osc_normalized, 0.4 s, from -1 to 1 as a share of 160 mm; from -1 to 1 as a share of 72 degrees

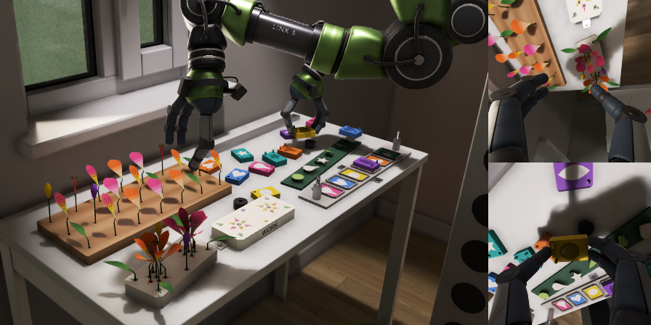R 446 -138 68, 0 -1 -100, -49 -87 1, 53, tips 0 -35 145, 12 34 146, -12 34 146. L 317 421 221, 24 14 -96, -92 35 -18, 64, tips 0 41 146, 12 -40 147, -12 -40 147. Base. Camera -318 1021 608, 58 -69 -43, -76 -65 4

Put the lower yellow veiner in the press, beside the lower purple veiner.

[-0.428, 0.093, 0.005, 0.002, -0.004, 0.599, 0.41, 0.000, 0.000, 0.000, 0.000, 0.000, 0.000, 0.000, 0.000, 0.000, 0.000, 0.000, 0.000, 0.000, 0.000, 0.000, -0.02, 0.000, 0.000, 0.000, 0.000, 0.000, 0.000, 0.000, 0.000, 0.000, 0.000, 0.000, 0.000]
